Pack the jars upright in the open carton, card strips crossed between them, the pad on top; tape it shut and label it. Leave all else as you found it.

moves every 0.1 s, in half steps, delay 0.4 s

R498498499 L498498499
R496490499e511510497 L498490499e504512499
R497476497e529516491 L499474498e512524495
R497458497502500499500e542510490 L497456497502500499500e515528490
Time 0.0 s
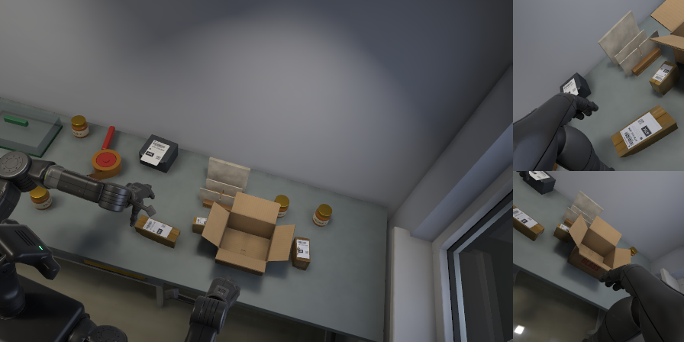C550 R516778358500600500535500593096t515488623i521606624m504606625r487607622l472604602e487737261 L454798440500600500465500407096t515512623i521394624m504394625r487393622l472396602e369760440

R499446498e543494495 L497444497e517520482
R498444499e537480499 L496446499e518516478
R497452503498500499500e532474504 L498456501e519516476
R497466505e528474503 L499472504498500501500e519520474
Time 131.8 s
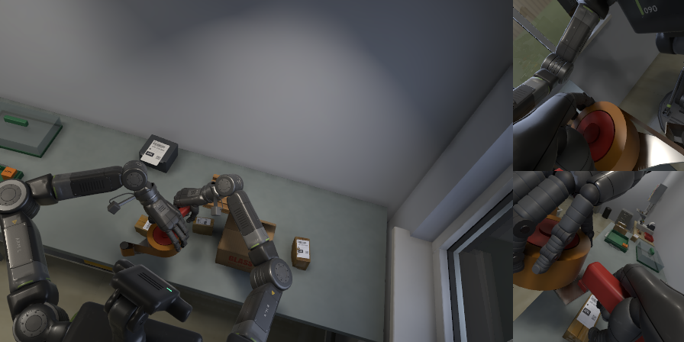C550 R485798434479596481403481516000t505517623i517531583m505531579r492527575l481528572e556780379 L476783409506600496418507557096t496514619i523392621m504392623r485400620l467411610e382745404

Lt500501500i500499500m500499500r500499500l500499500
L499504498t501502500i500499499m500498499r500499500l500498499
Lt502503499i499499498m500498498r500499500l500498499
Li499498498m500498498r500498500l500498499
Lt506508496i499489493m500492494r501490498l501492497
R501492496497500503500 Lt514510494i498486491m500492495r502487496l504486493
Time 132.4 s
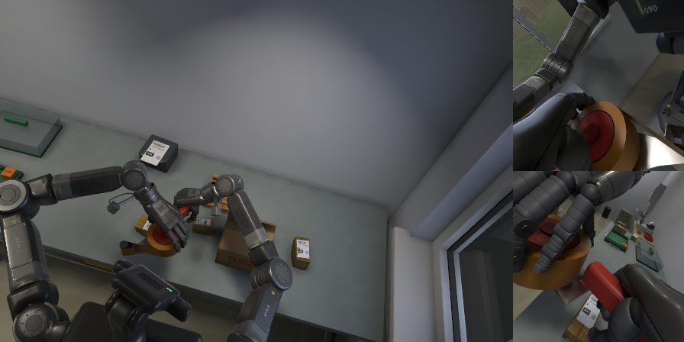C550 R485798434478596482403481516000t505517623i517532583m505531579r492527575l481528572e556780379 L476783409506600496418507557096t494516618i524390621m504391623r485398621l467411609e382745404

Lt515508496i498486491r503486493l506478486
Lt512502500i498496497m500497499r502491494l504482487
R501496498 Lt511499502i499502502l502489492
R501496498 Lt508498501i500505504l500496496
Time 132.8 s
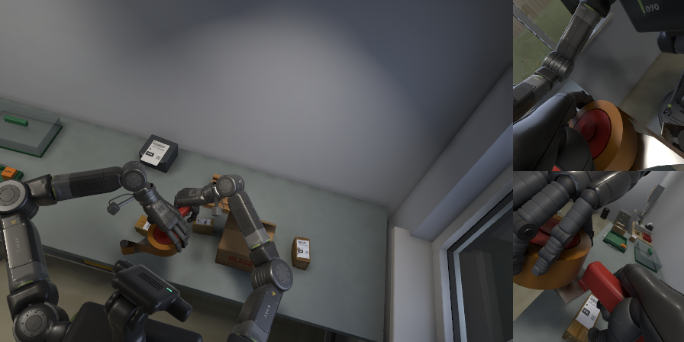C550 R485797434477596482403480517000t505517623i517531582m505531579r492527575l481528572e557780378 L476784409506600496417507555096t497521616i523386617m504387620r485394620l466407608e381745404

Lt501498500i500505505l500497497
Lt498499500i500504503r500500501
Li500503502l499497497
hold
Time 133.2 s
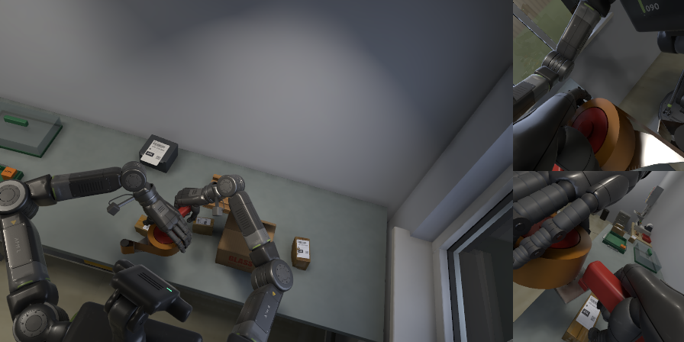C550 R485797434476595482404479517000t505517623i516531581m505531579r492527574l481528571e557780378 L475784409506600496417507555096t513527615i521375611m504380617r487380613l472386595e381745404

hold
L501480498
L498460499
L496432499
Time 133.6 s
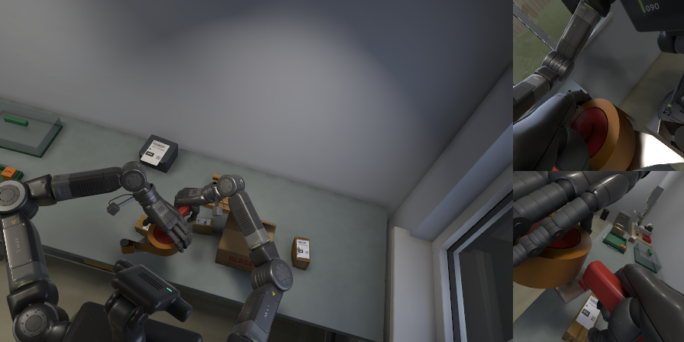C550 R485797434476595481404479517000t505517623i516531581m505531579r492528574l481528571e557780378 L475784409506600496417507555096t515526615i521381615m504380617r487379614l472386595e381745404

Re498498501 L496420499e507466496
L498426499e509468496
L498450499e511478499
L501476498e504490499
hold
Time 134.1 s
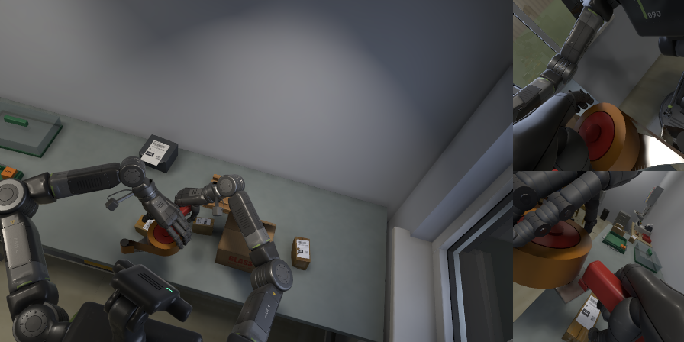C550 R485797434476595481404479517000t505516623i516531581m505531579r492528574l481528571e557780378 L475777409506600496417507555096t515526615i521381615m504380617r487379614l472386595e382743404

L501496498
hold
hold
R516488500502500501500 Lt500496503i500504503m500505504r500508504l500513509
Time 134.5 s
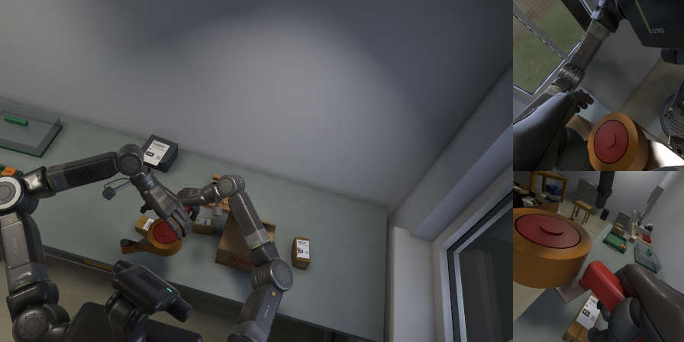C550 R485797434476595481404479517000t505516623i516531581m505531579r492528574l481528571e557780379 L474767409506600496417507555096t515526615i521381615m504380617r487379614l472386595e383738403

R534480503509500498500 Lt500489507i500510507m500511507r500513508l500516511
R566466509519502497500e541478486 Lt500489507i500510507m500512507r500513507l500510507
R588454511526502494500e556472477 L505498497500498500500t500491505i500512507m500512505r500512504l500503502
R606446513531502494500e561470473 L514502502500492500500t500493503i500513504m500512502r500512501l500502501
R610448514531500492500e555474471 L527510507499482502500t500490503i500512503m500511501r500506500
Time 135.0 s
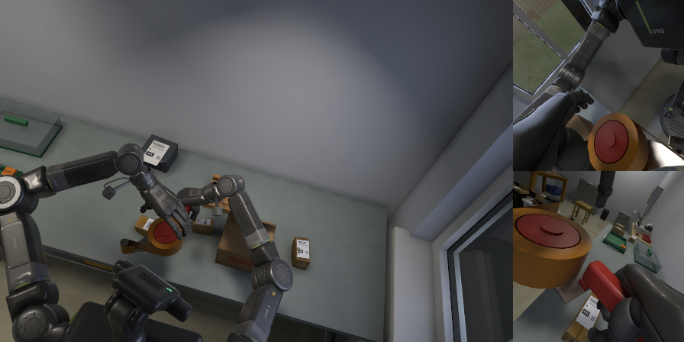C550 R486797434477596482404479516000t505516623i516531581m505531579r492528574l481528571e557780378 L474767410506600496417507555096t515525615i521381616m504381617r487381614l472389597e383737403

R609448516533500492500e554474467 L551518519499464502500t501493502i500501500m500498500r500501500l500499500
R608448514533502492500 L573526529499448502500t501479504i500506502m500502501r500502500l500501500
R609448510533502492500 L587532537501436502500t500496500i500502500m500502500
R610450506533502492500 L595534539501432502500t500490501i500509501m500507500
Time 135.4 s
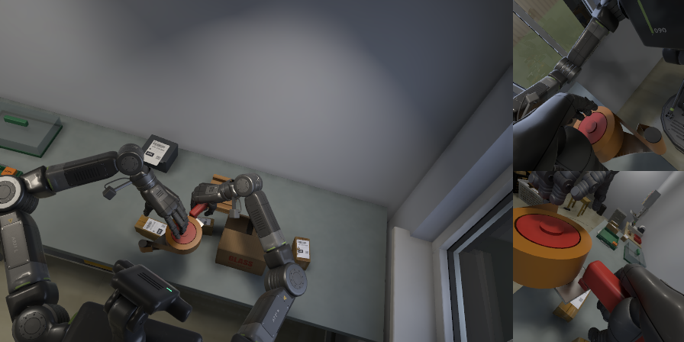C550 R501790438480598500403481514000t505516623i516531581m505531579r492528574l481528571e567775374 L475767410506600496416507553096t515514622i521395624m504396625r488398621l472400605e383737403

R606446497533500492500 L595538541501430504500t501479501i500513501m500509500e571452504
R604440490533498494500t499502500 L594544545500428506500t501466498i499519501m499512500e591442499
R601434485532496498500 L591550549500426508500t500510498i500495499m498499500r497503502e605438492
R608448489532500496500 L597540542501428504500i500488498r499501501e622438484
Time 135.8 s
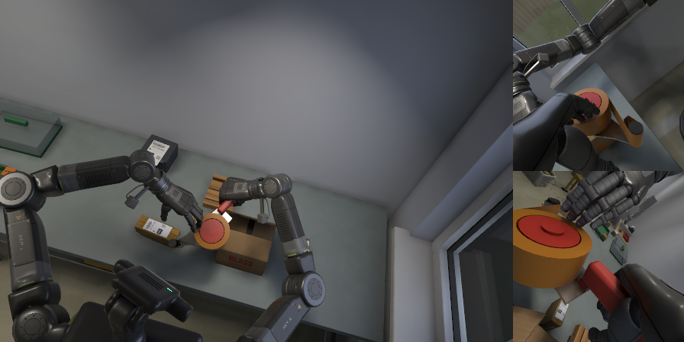C550 R524781442487596524402484511000t505517623i516531581m505531579r492527574l481528571e579771367 L488771415506600497403506525081t515497626i521403626m504401625r490399621l473404607e389734405

R609456487535500495500t498502499i498499493r499500494 L597534542501430502500e635444475
R609458485535500493500 L595534541501430502500r498500500e639468474
R610460481535502493500 L585530537501436502500e629498480
R609460479537502491500 L570524531501444502500t500501500e608522489
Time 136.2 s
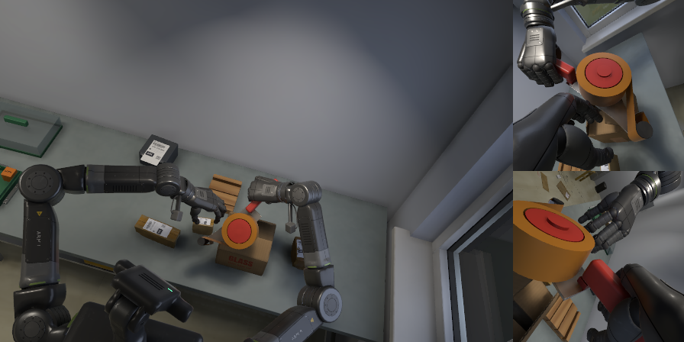C550 R546771443494587549401489508000t507515623i516530578m505531577r492527573l481529570e588770357 L507779424503600499403503478047t516476626i520418627m504411625r488402621l473406607e405724405

R608464475537502491500 L548518523502460501500e578526494
R607468472537502491500 L529510514502474501500e552524497
R605472470537502491500 L511504507
R608472468540502490500
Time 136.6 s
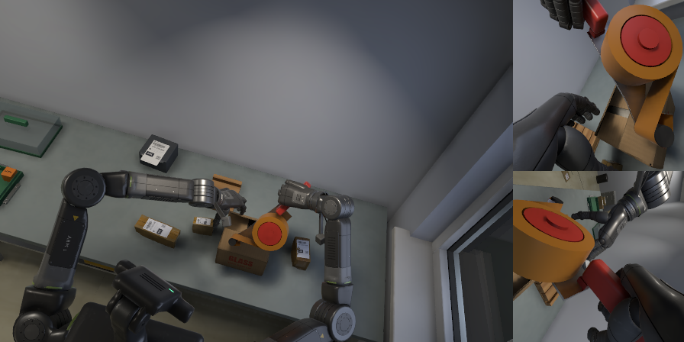C550 R569762442498572570401492506000t507516623i515530578m505531577r491527573l481529570e596770346 L526786432501600500423501437085t515503624i521403625m504403625r488403622l473406607e431718401

R601486469537502493500
R590502472532502496500 L499496498501500498500
R567530480524502504500e501530463
R547554487518502511500
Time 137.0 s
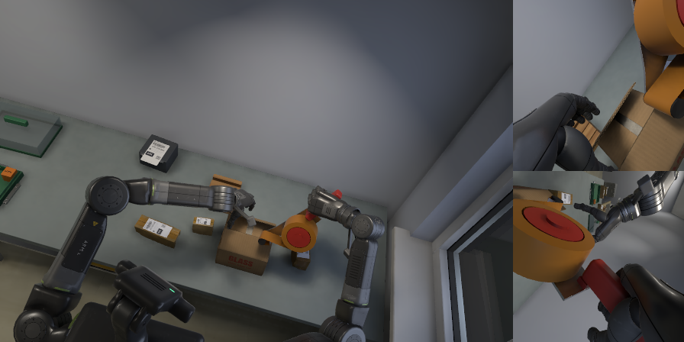C550 R591756437503550587400497506000t507516623i515530578m505531577r491527573l481529570e601772335 L534789436500600500437500422085t515503625i521403625m504403625r487402622l473406607e442722400

R525576492510502515500
R512580495506502518500
R503568497502500515500
R501542498501500511500
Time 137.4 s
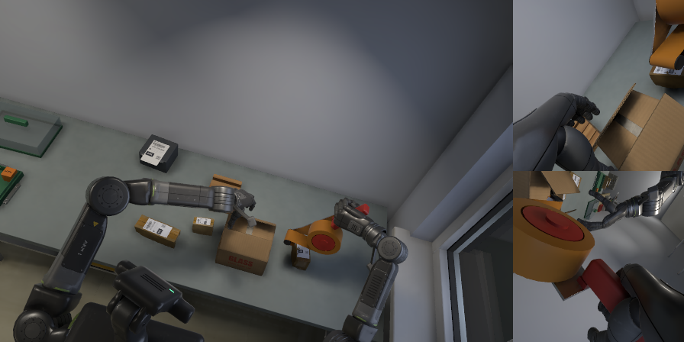C550 R610756432505527596400498506000t506516623i515530577m505531577r491527573l481529570e602777327 L534789436501600501437501422085t515503625i521403625m504403625r487402622l473406607e442722400

R497516497
hold
hold
hold
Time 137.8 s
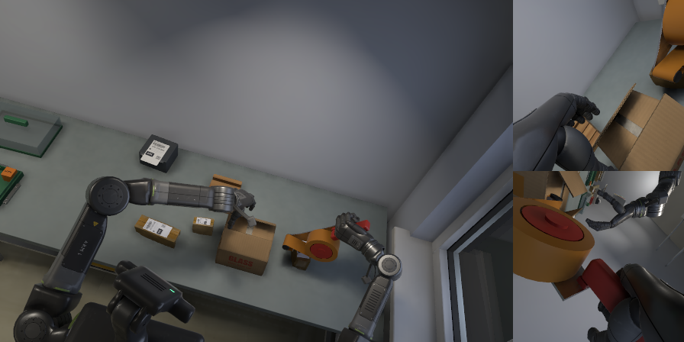C550 R615771432504522598401487507000t506516623i515530577m505531577r491527573l481529570e601786323 L534789436501600501437501422085t515503625i521403625m504403625r487402622l473406607e442722400

hold
hold
R496494499499500502500 L496498499
R494494498 L494498498
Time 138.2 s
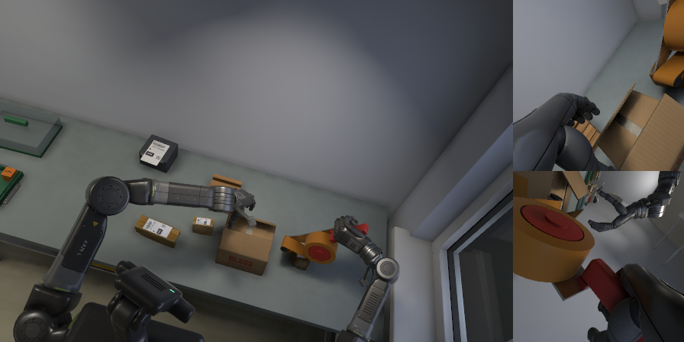C550 R615774432503521598401485506000t506516623i515530577m505531577r491527573l481529570e600788322 L534789436501600501437501422085t515503625i521403625m504403625r487402622l473406607e442722400

R492494498 L492498500
L494498498
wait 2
L497516497e504516507
R497494497 L496536499e504536518
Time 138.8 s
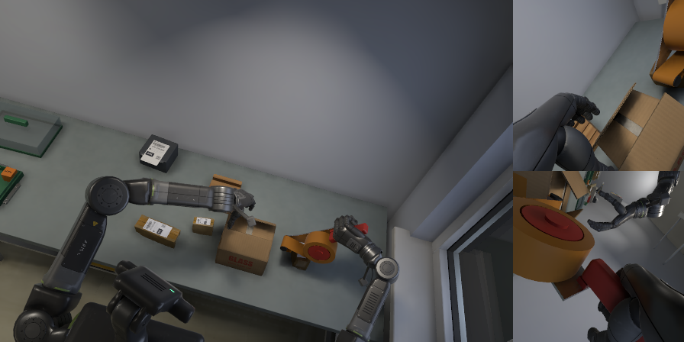C550 R614774432503521598401485506000t506516623i515530577m505531577r491527573l481529570e600788322 L533789436501600501437501422085t515503625i521403625m504403625r487402622l473406607e441722400

L496556499e502554525
R496496499 L496560499500498500500e499566529
R490506499502498501500 L497556497e502564525
R481520501504494499500 L497546497
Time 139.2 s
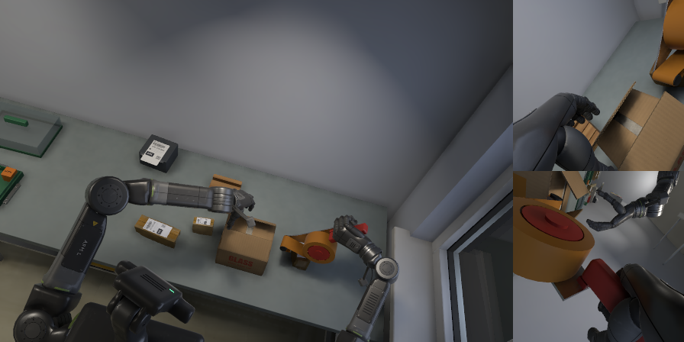C550 R614774432503521598401485506000t506516623i515530577m505531577r491527573l481529570e600788322 L533792436501600501437501422085t515503625i521403625m504403625r487402622l473406607e441723400

R472534503509490498500 L497544497
R469538506511488497500 L496544499
R467536508509490496500e488526507 L499542498t500499500
R469528508507492496500e490520506 L499536498i501502501e507530506
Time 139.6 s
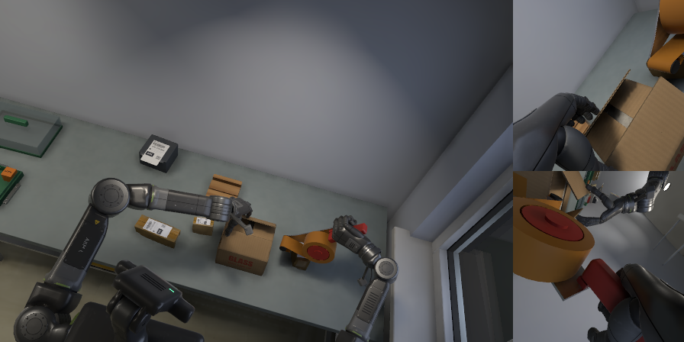C550 R613775432502519598401485505000t506516623i515530577m505531577r491527573l481529570e600789322 L533803436500600501438501422086t515504624i521402625m504403625r487402622l473406607e440734406

R470514505e495514503 L497526497t500499500
R472502503e498508501 Lt501499500
R474496504e499504498 Lt502500500
R478496505499498502500e498504499 Lm501500501
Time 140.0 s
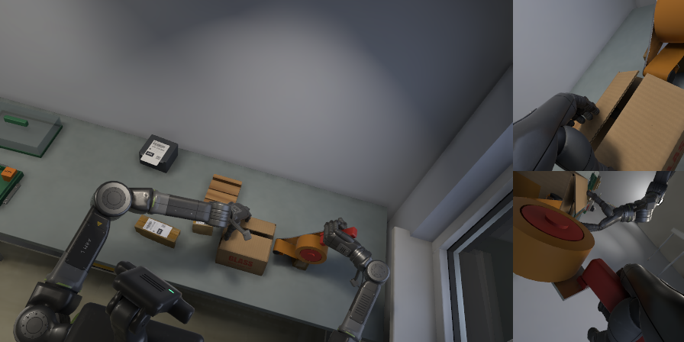C550 R607782434496512599401488497000t506516623i515530577m505531576r491527573l481529570e597794324 L533810437501600501438501422086t514504624i521403625m504403625r487402622l473406607e441739407

R485496502i498499493e499502502
R491496502i498499492r499500494 Lt503500500
Rt499504500i497499492
Ri497499491 Li499499500
